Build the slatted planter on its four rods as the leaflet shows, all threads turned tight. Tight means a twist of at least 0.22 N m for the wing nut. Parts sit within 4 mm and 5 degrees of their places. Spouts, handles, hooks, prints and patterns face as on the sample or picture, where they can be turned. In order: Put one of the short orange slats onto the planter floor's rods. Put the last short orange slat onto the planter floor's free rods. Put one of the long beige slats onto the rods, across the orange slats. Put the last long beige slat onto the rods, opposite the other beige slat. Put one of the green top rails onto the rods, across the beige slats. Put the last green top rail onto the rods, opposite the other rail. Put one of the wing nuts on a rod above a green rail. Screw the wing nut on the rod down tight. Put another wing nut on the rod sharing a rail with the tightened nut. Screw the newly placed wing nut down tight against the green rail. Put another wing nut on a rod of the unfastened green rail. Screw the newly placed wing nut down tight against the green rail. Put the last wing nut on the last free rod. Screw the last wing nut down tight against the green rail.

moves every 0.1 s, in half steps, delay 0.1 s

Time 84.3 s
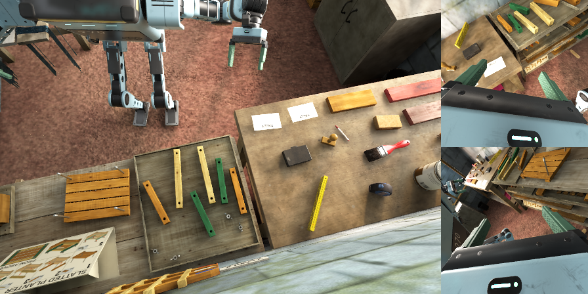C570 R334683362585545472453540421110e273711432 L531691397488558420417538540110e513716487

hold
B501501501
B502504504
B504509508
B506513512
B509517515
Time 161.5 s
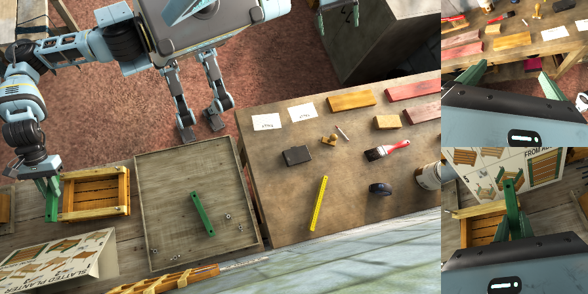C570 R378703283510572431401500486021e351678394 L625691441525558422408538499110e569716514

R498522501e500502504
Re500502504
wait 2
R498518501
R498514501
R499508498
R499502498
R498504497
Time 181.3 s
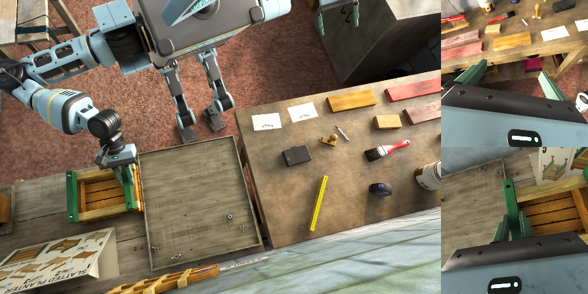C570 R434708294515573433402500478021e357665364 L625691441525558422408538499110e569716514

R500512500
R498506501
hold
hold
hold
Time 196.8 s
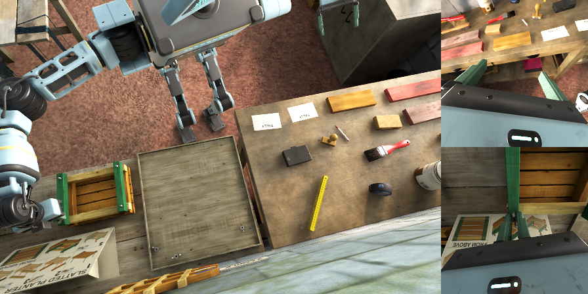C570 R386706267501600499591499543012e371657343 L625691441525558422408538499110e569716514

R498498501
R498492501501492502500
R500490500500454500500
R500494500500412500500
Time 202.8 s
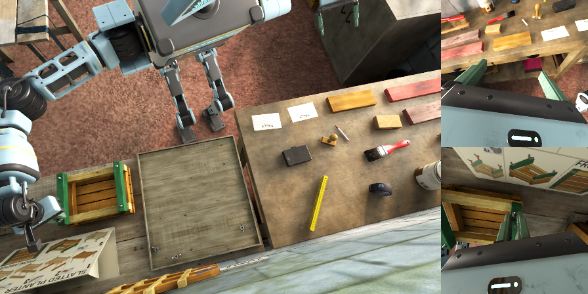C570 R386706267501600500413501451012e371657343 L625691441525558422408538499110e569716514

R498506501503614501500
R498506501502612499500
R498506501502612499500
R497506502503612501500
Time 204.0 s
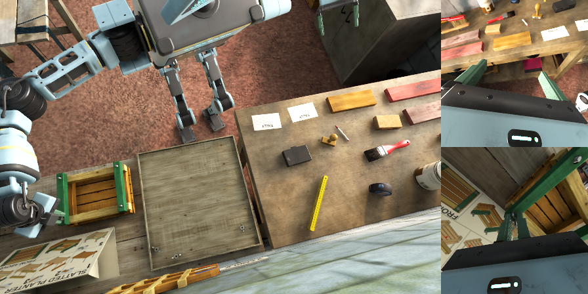C570 R386706267501600500541500591012e371657343 L625691441525558422408538499110e568716514

R498506501502606499500
R497506499502568499500
hold
hold
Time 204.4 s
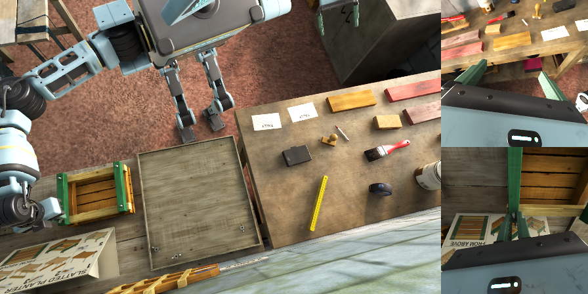C570 R386706267501600500590499544012e371657343 L625691441525558422408538499110e569716514

R498506501500502500500
hold
hold
R498498501
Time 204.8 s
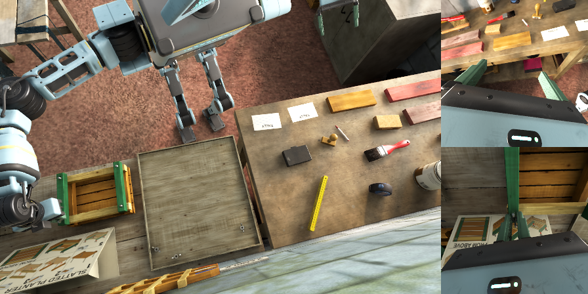C570 R386706267501600499591500542012e371657343 L625691441525558422408538499110e569716514

R498492501503492501500
R497490499500454500500
R500494500500412500500
R500500500500394500500
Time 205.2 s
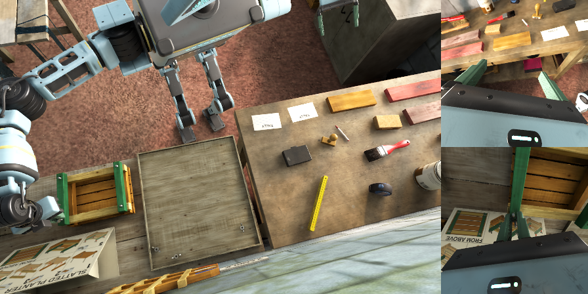C570 R385705267501600500578499562012e371657343 L625691441525558422408538499110e569716514

R500500500500390500500
R500500500497388499500e499496503
R500500500497388499500
R500500500499388498500
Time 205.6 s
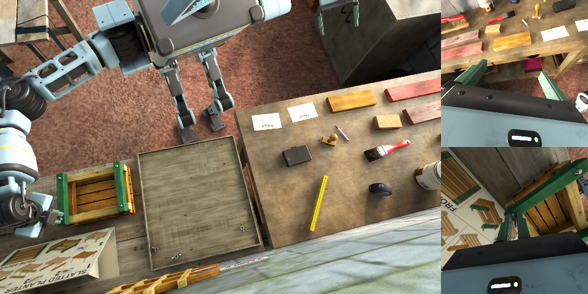C570 R386705267500600500507500600012e371657343 L625691441525558422408538499110e569716514

R500502500500388500500
R502500499500390500500
R500500500498388501500
R500500500498390501500e499496503 Le501500502
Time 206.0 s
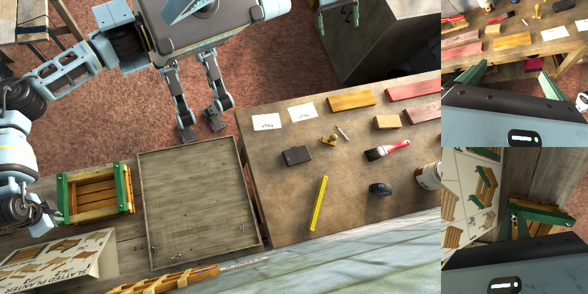C570 R386705267500600500431500572012e371657343 L625691441525558422408538499110e568716514

R500500500500390500500
R500498500499388498500
R500500500499388498500
R500500500500388500500
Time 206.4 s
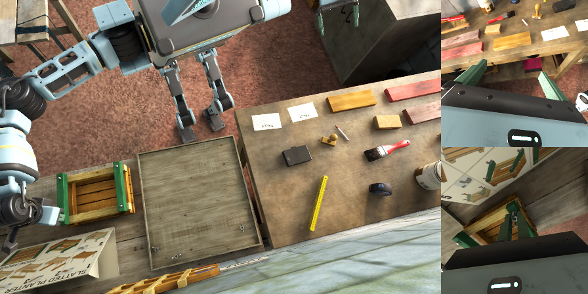C570 R386705267501600499400501498012e371657343 L625691441525558422408538499110e569716514

R500500500500388500500
R500500500500390500500e500494500 Le501500502
R500500500499390498500
R500498500499388498500
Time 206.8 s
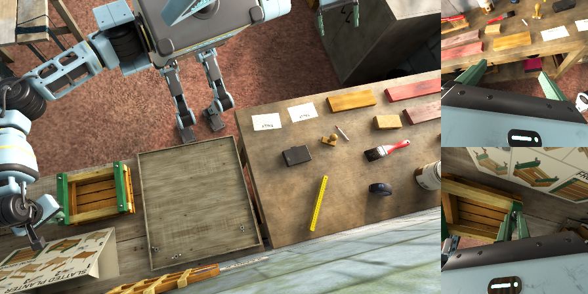C570 R386705267500600500435500424012e371657343 L625691441525558422408538499110e569716514

R498500501500388500500
R500500500498388501500
R500500500498390501500
R500502500500390500500
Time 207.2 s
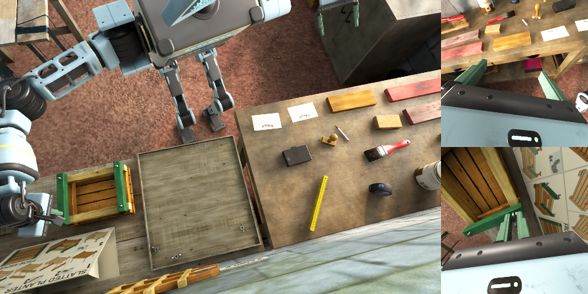C570 R386705267500600499512499401012e371657343 L625691441525558422408538499110e569716515

R500500500500388500500e503496501
R500500500500388500500
R500498500499388498500
R500500500500390500500
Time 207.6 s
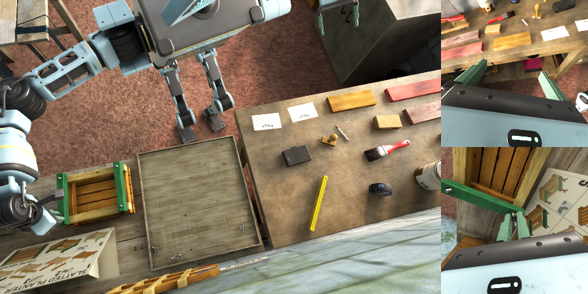C570 R386705267501600500582499442012e371657343 L625691441525558422408538499110e569716515

R500502500500396500500
R500500500500434500500
R500500500500476500500
hold
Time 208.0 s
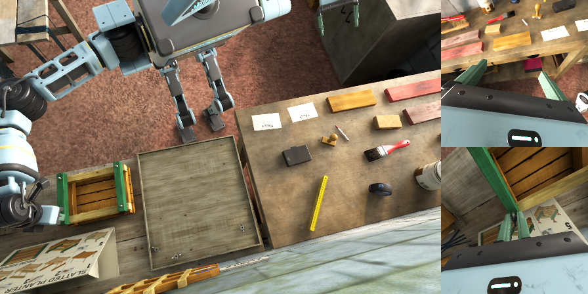C570 R386705267501600500600499499012e371657343 L625691441525558422408538499110e569716515

hold
hold
R501502497
R500504496
R500506496
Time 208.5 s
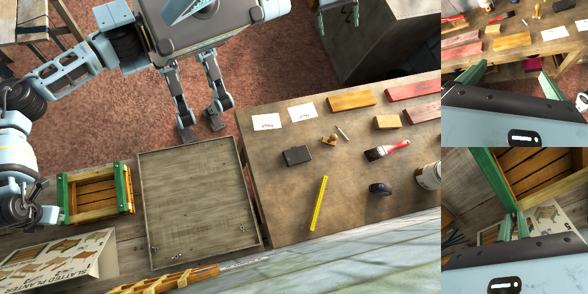C570 R386705267501600500600499499012e371657343 L625691441525558422408538499110e569716515

R501508497
R500508500
R500506500
hold
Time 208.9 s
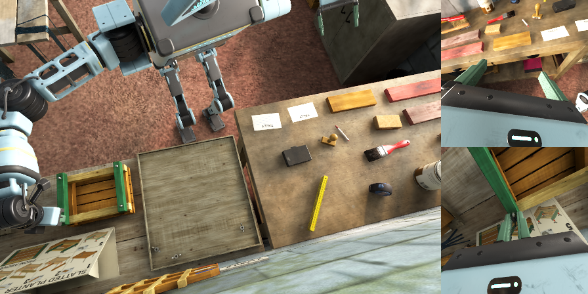C570 R386706267501600500600499499012e371658342 L625691441525558422408538499110e569716515

R500506500
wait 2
R500506500500546500500e500494500 Le502500499
R500506500502592499500
R500500500502610499500
R500500500502610499500
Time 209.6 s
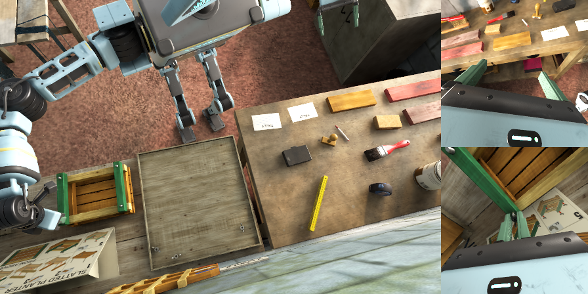C570 R386707266500600500594499466012e371657343 L625691441525558422408538499110e569716515

R500500500502610499500
R500500500502612499500
R500500500502612499500e501496502
R498500501502612499500
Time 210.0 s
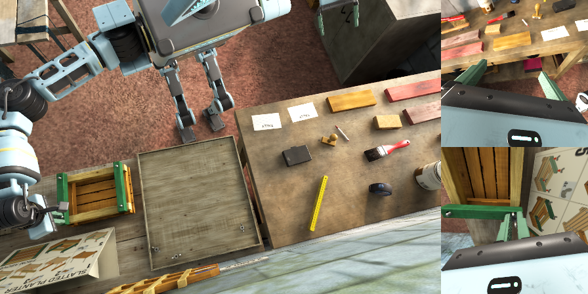C570 R386707266501600499538499408012e371658342 L625691441525558422408538499110e569716515

R499500503502612499500
R499500503502612499500
R499498503502612499500
R501498502503612498500e502494499 Le501500502
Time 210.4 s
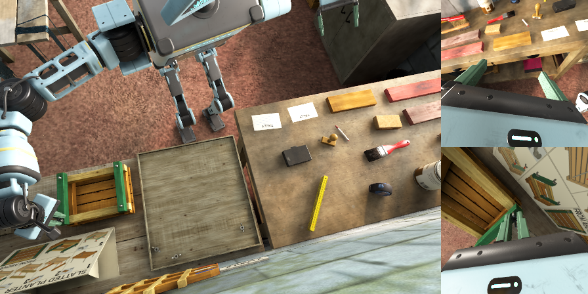C570 R386707266500600499458499409012e371657343 L625691441525558422408538499110e568715514

R501498502503610498500
R501498502502610499500
R501498502502612499500
R501498502502612499500
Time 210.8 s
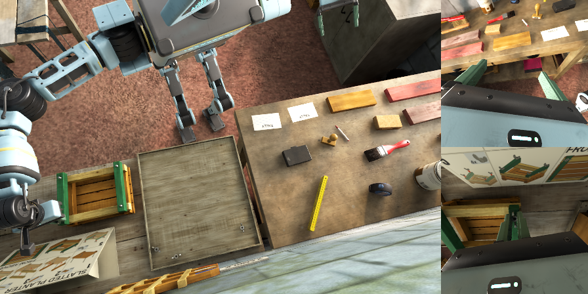C570 R385707266500600499405500470012e371657343 L625691441525558422408538499110e568715515

R501498502503612498500
R501498502503612498500e502494499 Le501500502
R501498502502612499500 Le502506496
R503498501502612499500
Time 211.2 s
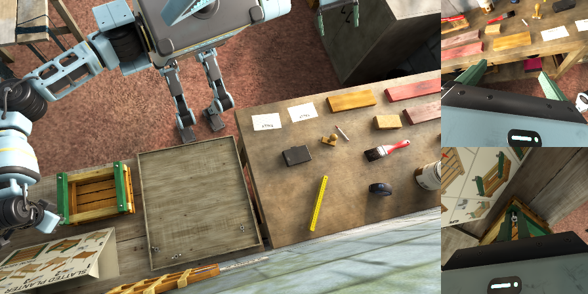C570 R385707266500600499414501551012e371657343 L625691441525558422408538499110e569715515

R503498501502610499500
R503498501502612499500
R503498501502612499500
R503498501502612499500
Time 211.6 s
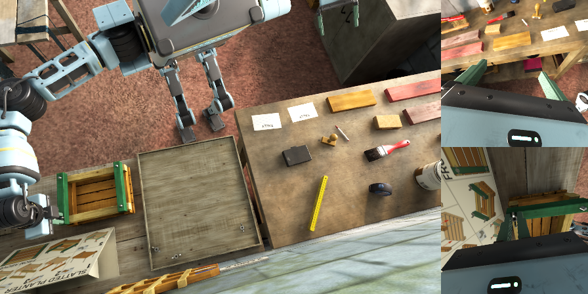C570 R385707266500600499480501598012e371657343 L625691441525558422408538499110e569716514

R501498502502610499500
R503498501503612498500e502492499 Le500500500
R503498501503612498500
R503498501502604499500
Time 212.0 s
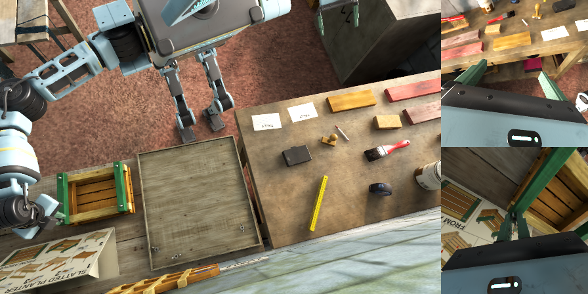C570 R385707266500600499559500581012e371657343 L625691441525558422408538499110e569716514

R501498502502564499500
R500498500502524499500
hold
hold
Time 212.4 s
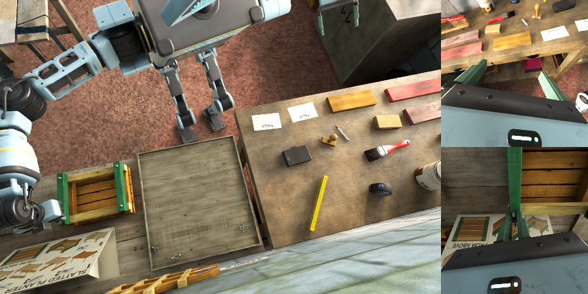C570 R386707266500600500591500543012e371657343 L625691441525558422408538499110e569716514

hold
R500496500
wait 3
R500496500500500500510
R500496500500500500506
hold
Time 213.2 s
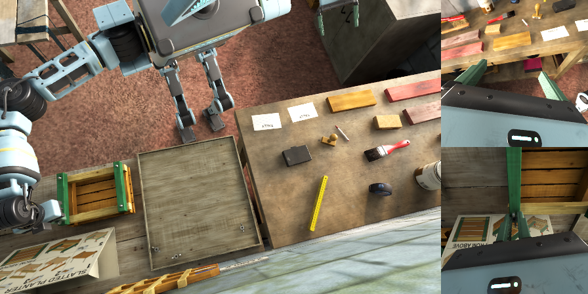C570 R386707266500600499591500542021e371657343 L625691441525558422408538499110e569716514

R501502502502500499500
R501504502
R500506500
R500508500
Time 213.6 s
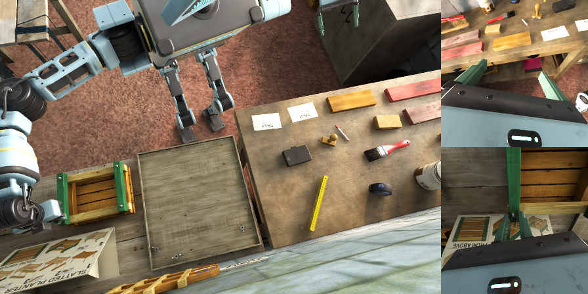C570 R386707267501600500591500542018e371657343 L625691441525558422408538499110e569716514

R500510500
R500508500
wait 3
R498500501
R498494501500500500525
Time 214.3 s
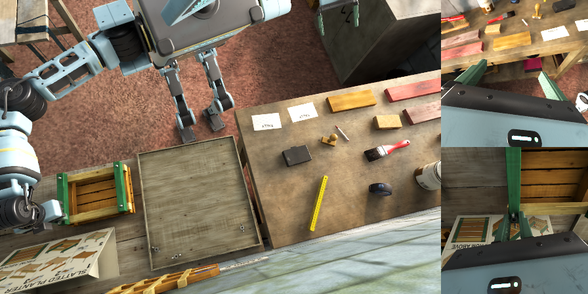C570 R386708266500600500591500542018e371657342 L625691441525558422408538499110e569716514

R500492500
hold
hold
hold
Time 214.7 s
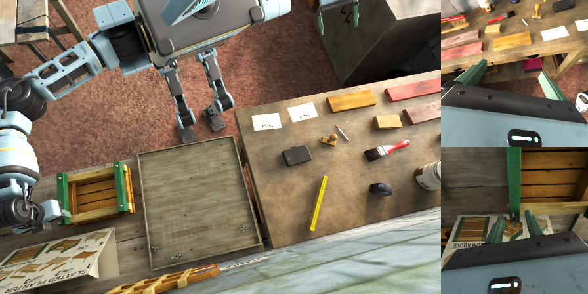C570 R386707267500600500591500542043e371657343 L625691441525558422408538499110e569716514

hold
R502490499
R502484496500494500500
R502488496500456500500
R500496500500418500500
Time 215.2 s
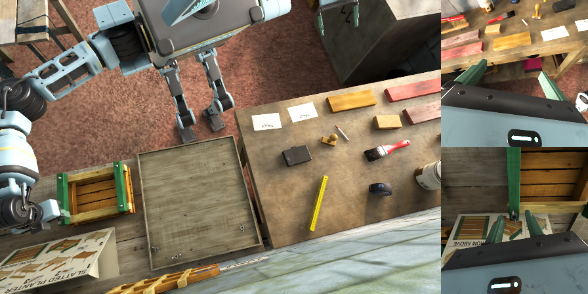C570 R386705266501600500590500544043e372656342 L625691441525558422408538499110e569716514

R498500501500400500500
R500500500500396500500e501498502
R500500500500394500500
R500500500500394500500
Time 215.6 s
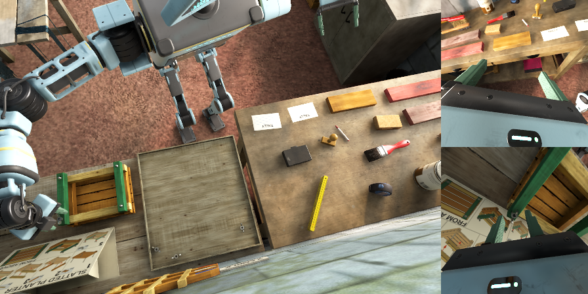C570 R386704266500600500542500591043e372656342 L625691441525558422408538499110e569716514

R500502500500394500500
R500500500499396498500
R500500500499396498500e499494503 Le500502500
R500500500498396501500
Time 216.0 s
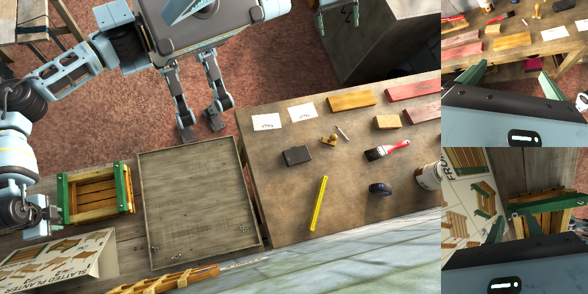C570 R386704266501600500464500593043e372657342 L625691441525558422408538499110e569716514

R500498500498394501500
R500500500500394500500
R499502498499396498500
R500500500499394498500
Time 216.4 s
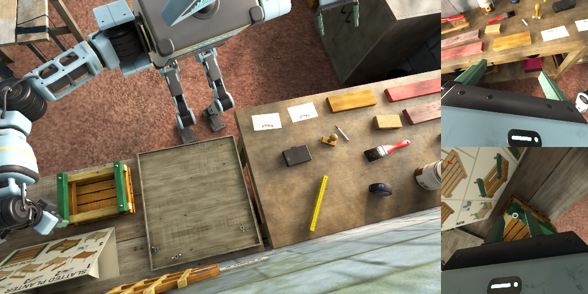C570 R386704266500600500409500541043e372656342 L625691441525558422408538499110e569716514

R498500501500394500500
R500500500498394501500e501496502
R502500499500396500500
R500500500500396500500
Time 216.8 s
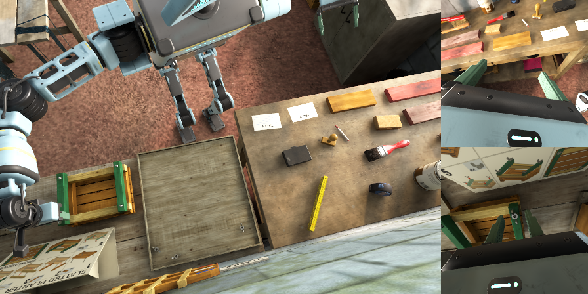C570 R386704266500600500407500463043e372656342 L625691441525558422408538499110e569716514

R500500500499394498500
R500500500499396498500
R500500500500394500500
R500500500498394501500e501496502
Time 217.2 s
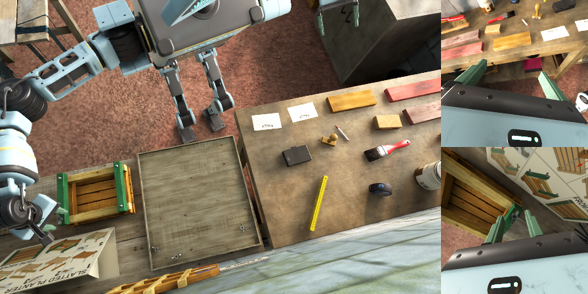C570 R386704266501600500460500408043e372657342 L625691441525558422408538499110e569716514

R500500500500394500500
R500500500500396500500
R500500500500394500500
R500500500499394498500
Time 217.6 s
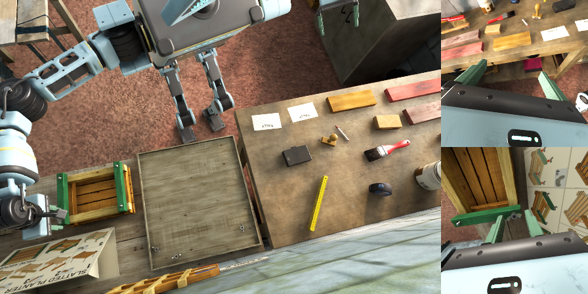C570 R386704266501600500537500407043e372656342 L625691441525558422408538499110e569716514

R500500500499394498500
R500500500500404500500e500494500 Le502500499
R500500500500440500500
R500498500500478500500
